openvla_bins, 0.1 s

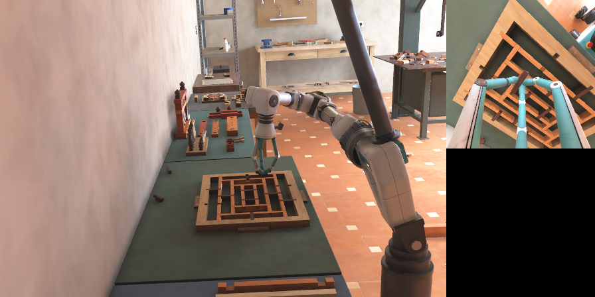R 157 89 1826, -2 94 35, 15 34 -93, 6, tips 0 -12 199, 4 7 197, -4 7 197. Base. Camera 710, -6 -95 -29

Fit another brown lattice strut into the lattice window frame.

140 132 124 128 135 129 32 128 128 128 128 128 128 128 128 128 128 128 128
